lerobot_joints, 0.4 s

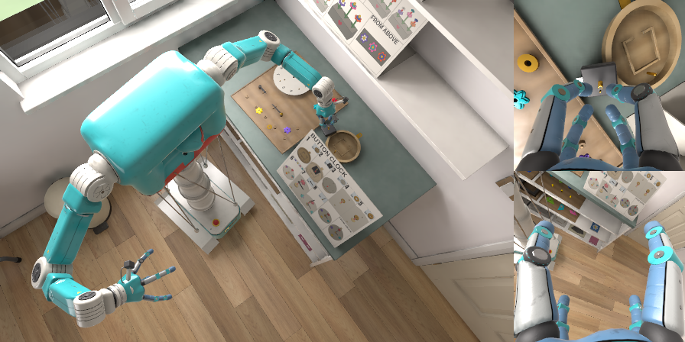R joints 14 64 19 116 -65 93 -113, 355 -339 1234, 18 73 -66, 91 -38 -18, 126, tips 0 -73 123, 72 0 123, 0 72 123, -72 0 123. L joints -12 57 4 95 -122 64 6, 354 578 898, 34 0 -94, 93 14 34, 27, tips 0 20 123, 21 0 123, 0 -20 123, -21 0 123. Torso joints 593. Base. Camera 591 -180 2346, -21 24 -95, 74 67 1
{"right_j1.pos": 13.7, "right_j2.pos": 64.3, "right_j3.pos": 19.3, "right_j4.pos": 116.5, "right_j5.pos": -65.4, "right_j6.pos": 93.4, "right_j7.pos": -113.3, "right_grip.pos": 100, "right_thumb_x.pos": 0.0, "right_thumb_y.pos": -72.6, "right_thumb_z.pos": 123.2, "right_index_x.pos": 72.4, "right_index_y.pos": 0.0, "right_index_z.pos": 123.3, "right_middle_x.pos": 0.0, "right_middle_y.pos": 72.4, "right_middle_z.pos": 123.3, "right_ring_x.pos": -72.4, "right_ring_y.pos": 0.0, "right_ring_z.pos": 123.3, "left_j1.pos": -11.7, "left_j2.pos": 57.0, "left_j3.pos": 3.9, "left_j4.pos": 94.5, "left_j5.pos": -122.0, "left_j6.pos": 64.4, "left_j7.pos": 6.2, "left_grip.pos": 22, "left_thumb_x.pos": 0.0, "left_thumb_y.pos": 20.3, "left_thumb_z.pos": 122.6, "left_index_x.pos": 20.5, "left_index_y.pos": 0.0, "left_index_z.pos": 123.3, "left_middle_x.pos": 0.0, "left_middle_y.pos": -20.3, "left_middle_z.pos": 123.0, "left_ring_x.pos": -20.6, "left_ring_y.pos": 0.0, "left_ring_z.pos": 122.9, "t1.pos": 592.9, "forward.pos": 0.0, "left.pos": 0.0, "turn_left.pos": 0.0}

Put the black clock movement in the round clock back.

{"right_j1.pos": 13.7, "right_j2.pos": 64.2, "right_j3.pos": 19.3, "right_j4.pos": 116.4, "right_j5.pos": -65.4, "right_j6.pos": 93.4, "right_j7.pos": -113.3, "right_grip.pos": 100, "right_thumb_x.pos": 0.0, "right_thumb_y.pos": -72.5, "right_thumb_z.pos": 123.2, "right_index_x.pos": 72.3, "right_index_y.pos": 0.0, "right_index_z.pos": 123.3, "right_middle_x.pos": 0.0, "right_middle_y.pos": 72.3, "right_middle_z.pos": 123.3, "right_ring_x.pos": -72.3, "right_ring_y.pos": 0.0, "right_ring_z.pos": 123.3, "left_j1.pos": -11.8, "left_j2.pos": 56.0, "left_j3.pos": 3.4, "left_j4.pos": 94.7, "left_j5.pos": -124.2, "left_j6.pos": 62.8, "left_j7.pos": 7.1, "left_grip.pos": 21, "left_thumb_x.pos": 0.0, "left_thumb_y.pos": 19.4, "left_thumb_z.pos": 122.7, "left_index_x.pos": 19.5, "left_index_y.pos": 0.0, "left_index_z.pos": 123.3, "left_middle_x.pos": 0.0, "left_middle_y.pos": -20.8, "left_middle_z.pos": 123.0, "left_ring_x.pos": -19.6, "left_ring_y.pos": 0.0, "left_ring_z.pos": 122.9, "t1.pos": 592.8, "forward.pos": 0.0, "left.pos": 0.0, "turn_left.pos": 0.0}
